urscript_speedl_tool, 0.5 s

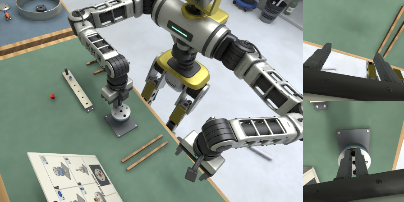R -46 652 437, 0 100 0, 69 0 73, 9. L 203 584 190, 0 100 0, -67 0 74, 90. Base. Camera 756, 11 81 58, 99 -14 0

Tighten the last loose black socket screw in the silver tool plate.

speedl(in_tool([0.000, -0.001, 0.000, 0.00, 0.01, 2.07]), a=5) # right
rq_move(255) # right
speedl(in_tool([0.000, 0.000, 0.000, 0.00, 0.00, 0.00]), a=5) # left
rq_move(47) # left
set_base([0.000, 0.000, 0.000])
